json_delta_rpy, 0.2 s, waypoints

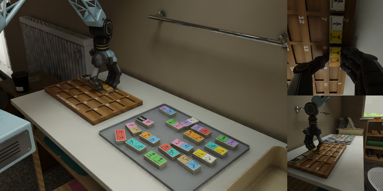R 828 215 810, 4 -1 -100, 96 -27 4, 37, tips 0 -31 175, 30 29 178, 0 29 178, -30 30 178. Camera -145 -607 1365, 76 47 -44, 53 -85 1

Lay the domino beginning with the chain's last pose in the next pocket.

{"arm": {"position": {"x": -1.0, "y": -4.3, "z": 12.7}, "grip": 0.26, "thumb": {"thumb_x": 0.0, "thumb_y": -1.6, "thumb_z": 0.0}, "index": {"index_x": 0.0, "index_y": 0.3, "index_z": -0.1}, "middle": {"middle_x": 0.0, "middle_y": 0.8, "middle_z": 0.0}, "ring": {"ring_x": 0.0, "ring_y": -0.4, "ring_z": -0.1}}}
